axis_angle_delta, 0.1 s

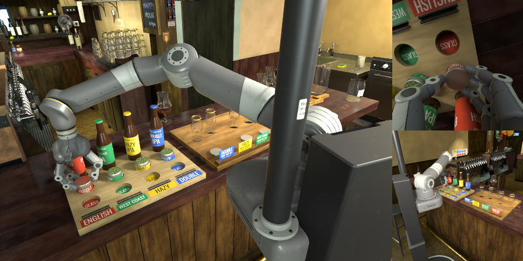R 448 596 70, 1 0 -100, 3 100 0, 54, tips 0 -40 176, 30 24 178, 0 37 178, -30 20 178. Base. Camera -376 402 622, 85 -25 -46, -29 -95 -4

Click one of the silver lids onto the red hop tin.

position: -0.1 0.0 -0.3; rotation: -0.56 0.83 -0.07 0.1; gripper: 3.8; thumb: 0.0 0.6 -0.1; index: 0.0 -0.2 0.0; middle: 0.0 -0.2 0.0; ring: 0.0 -0.1 0.0
base: 0.0 0.0 0.0
